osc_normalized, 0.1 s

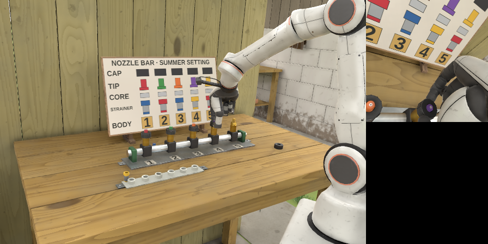R 569 -297 92, 2 -2 -100, 55 -84 3, 15, tips 24 41 154, 25 90 156, 9 64 89, -14 61 79, -31 59 72. Base. Camera 77 825 467, 48 -83 -29, -86 -51 5

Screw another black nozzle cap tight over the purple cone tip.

[0.000, 0.002, 0.002, -0.001, -0.002, -0.245, 1.00, 0.000, 0.000, 0.000, 0.000, 0.000, 0.000, 0.000, 0.000, 0.000, 0.000, 0.000, 0.000, 0.000, 0.000, 0.000, 0.000, 0.000, 0.000]
